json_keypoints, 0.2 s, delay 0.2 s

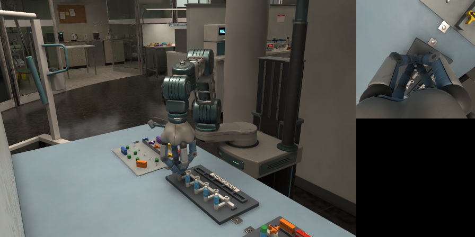R 523 209 60, 0 0 -100, -98 21 0, 7, tips 0 -13 157, 13 0 157, 0 13 158, -13 0 157. Base. Camera 928 916 502, -47 -82 -32, -86 51 -3
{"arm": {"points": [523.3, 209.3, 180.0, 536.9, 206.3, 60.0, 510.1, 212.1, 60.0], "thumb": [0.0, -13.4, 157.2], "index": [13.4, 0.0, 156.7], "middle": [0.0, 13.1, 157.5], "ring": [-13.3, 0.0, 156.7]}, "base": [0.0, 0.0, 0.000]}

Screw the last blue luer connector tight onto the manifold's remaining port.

{"arm": {"points": [523.3, 209.0, 174.9, 533.3, 206.7, 54.9, 513.8, 210.9, 54.9], "thumb": [0.0, -0.5, 150.3], "index": [-5.4, 0.0, 146.0], "middle": [0.0, -7.9, 145.6], "ring": [5.4, 0.0, 145.9]}}
